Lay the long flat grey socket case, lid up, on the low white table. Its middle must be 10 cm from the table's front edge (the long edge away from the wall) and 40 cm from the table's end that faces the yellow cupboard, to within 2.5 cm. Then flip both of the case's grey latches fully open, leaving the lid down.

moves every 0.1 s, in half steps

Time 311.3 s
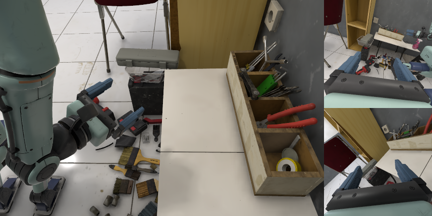C548 R473591345557517580571539441094e458509311 L327595433598520497498491400094e263520394

hold
R499502515497498501500
R499508540492496504500
R497514575485492507500
R495518604477490511500
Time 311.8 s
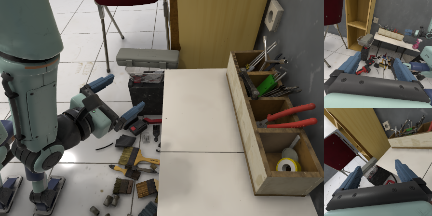C548 R473592350555521581572538441094e458508315 L327595433598520497498491400094e263520394

R493522627472488513500
R491524637469488515500
R490526641467488516500
R490526641467486516500
R490524641467486516500
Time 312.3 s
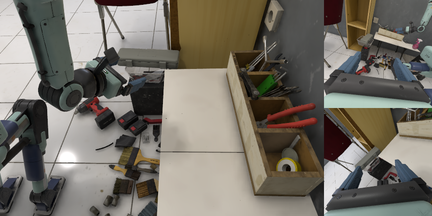C548 R472598380543545578574532441094e450497335 L327595433598520497498491400094e263520394

R490524641469486515500
R490524641469488515500
R490524641469488516500e471486547
R491524639467488516500
R491524637467490514500
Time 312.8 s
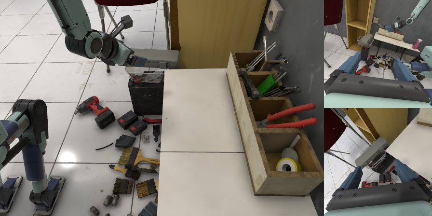C548 R470603409531565569576527441094e443492348 L327595433598520497498491400094e263520394

R491524622473496511500
R493522597480502508500e482518564
R493522574485506505500e470516572
R496520564488508504500e454512581
R496520558490512503500e443514588
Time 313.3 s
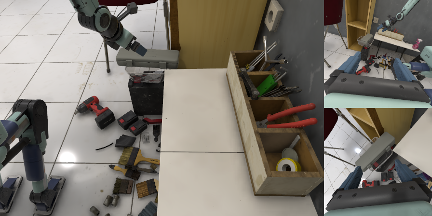C548 R469608427528576559573523436094e438496361 L327595433598520497498491400094e263520394

R499518551492514499500e430516594
R499516544495518496500e420518594
R500516542496518494500e415522591
R500520540498522495500e403530593
R500524540498528493500e379544601
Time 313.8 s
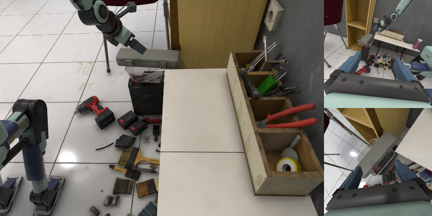C548 R469612436536577552565519426094e423500379 L327595433598520497498491400094e263520394

R500524540499534491500e355564608
R501522545500538489500e345580600
R501520545500540487500e353592584
R502524543500540487500e373594563
R500526540500540487500e396596548
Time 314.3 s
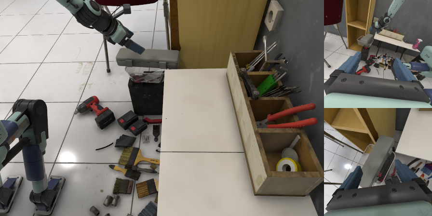C548 R469617445554575540544515412094e396515398 L327595433598520497498491400094e263520394

R499528540500540487500
R499528538500540487500
R497530537500542487500
R497530537500542489500
R497532537501540490500
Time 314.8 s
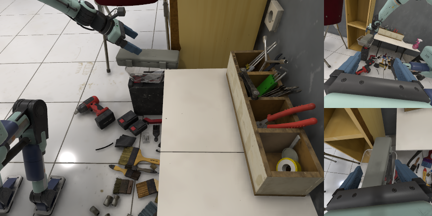C548 R469623453569570522518512402094e384533404 L327595433598520497498491400094e263520394

R497530537501540490500
R498530535500538489500
R497526533500536489500
R498522525499530491500e545566499
R498516518500522494500
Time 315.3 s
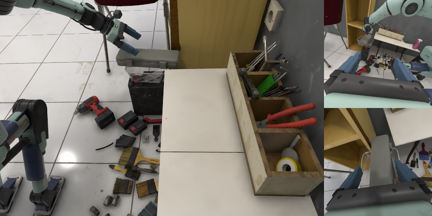C548 R468629459576564503494512401094e388549405 L327595433598520497498491400094e263520394

hold
hold
R499500502
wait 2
R510518497500502506500
R522536493498506512500e551524493
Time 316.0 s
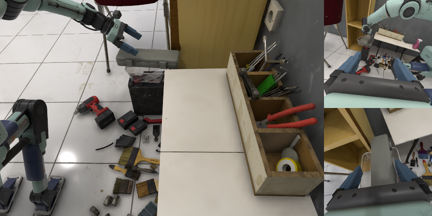C548 R468629460577564501491512401094e392552404 L327595433598520497498491400094e263520394

R529550489497506514500e567534490
R530552494498504512500e567544486
R527548497e557548482
R524548498501500504500e550556480
R522546499499500504500e547564474
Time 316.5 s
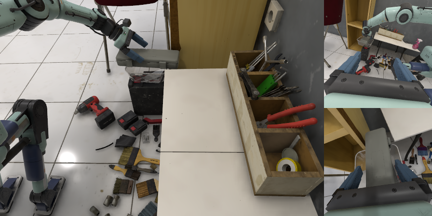C548 R473639459572569497487510401094e405561402 L327595433598520497498491400094e263520394

R518540498e540566470
R513526500e528552476
Re516528485
hold
hold
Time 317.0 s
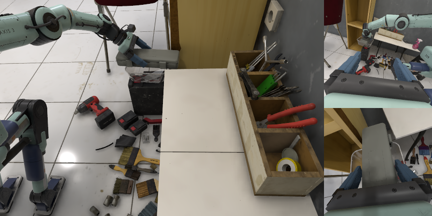C548 R476645459571570497487509401094e410571398 L327595433598520497498491400094e263520394

R500500500
hold
R500500500500500500460
R500500500500500500460
R500500500500500500460
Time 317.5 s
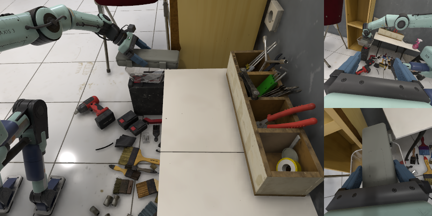C548 R476645459571570497487509401087e410571398 L327595433598520497498491400094e263520394

R500500500502500501490
R502488501502500501490
R502466501500500500490
R503436497500502500500
R504406489500504500500
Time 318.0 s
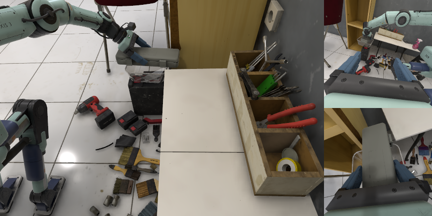C548 R477641459571571497487509401087e409563400 L327595433598520497498491400094e263520394

R510404465500512500500e497370516
R521426429497526501500
R533458395497538501500
R542482377496546501500
R544494371497548501500
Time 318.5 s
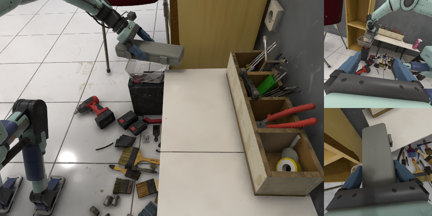C548 R481628445568571484470508405087e411542401 L327595433598520497498491400094e263520394

R544498371496548501500e544474484
R542500371496548501500
R541502372496548501500
R541500372497548501500e556482473
R541500372497548501500
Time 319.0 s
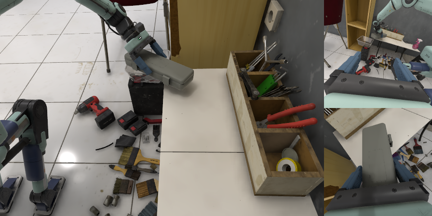C548 R490628418558571460439506421087e420537397 L327595433598520497498491400094e263520394

R539500372497548501500e566488464 Le502500501
R539500374496548501500e565494461
R539500374495548502500
R539500374497548503500
R539500374497548503500e565502449
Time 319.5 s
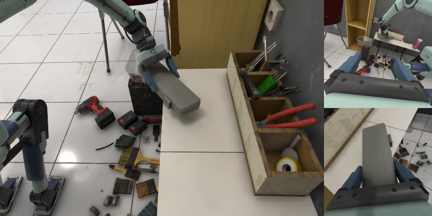C548 R498629392540571442416503446087e434536389 L327595433598520497498491400094e263520394

R538500376497546501500e571508445 Le500498500
R540498376496546501500e571512438
R537500377496546501500e568516433
R537500377496548501500e569524427
R537500377496548501500e569532420
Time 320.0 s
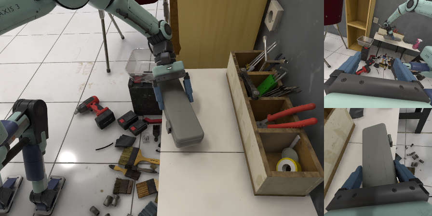C548 R506629367517570431403501477087e448539377 L327595433598520497498491400094e263520395

R537504379496544501500
R534510387497538501500
R531520401497528501500e542548436
R528528416497518501500
R524532434
